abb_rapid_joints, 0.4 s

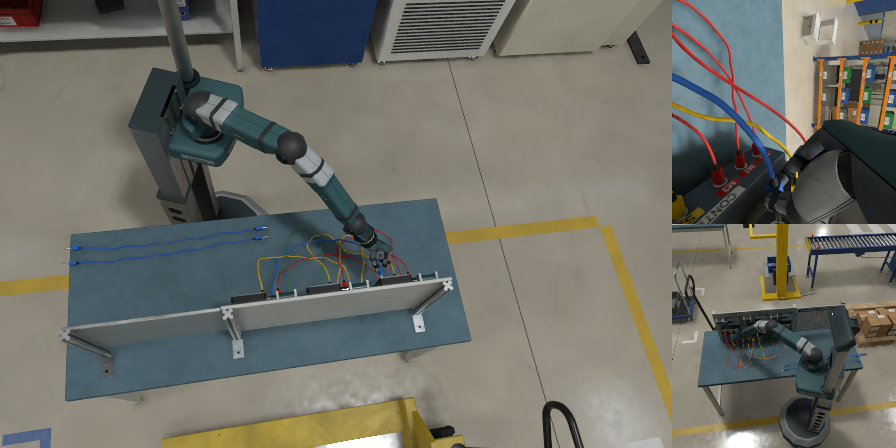R joints 20 70 67 -4 -67, 757 -278 1080, 21 -66 -72, 86 47 -19, 1, tips 15 36 124, 16 58 125, 6 45 63. Torso joints 936. Base. Camera 510 -863 2802, 3 38 -92, 97 19 11
MoveAbsJ [19.8,70.4,67.2,-4.3,-67.0], vmax, fine, tool0;
g_MoveTo 0.5;
Set_thumb [14.7,36.0,123.8];
Set_index [16.2,58.1,124.9];
Set_middle [6.4,44.9,62.5];
Set_torso [936.1];
Set_base [0.0,0.0,0.0];

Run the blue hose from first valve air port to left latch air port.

MoveAbsJ [20.3,71.3,64.5,-1.4,-65.6], vmax, fine, tool0;
g_MoveTo 0.0;
Set_thumb [20.0,68.8,107.9];
Set_index [22.1,26.5,107.8];
Set_middle [6.3,44.4,63.3];
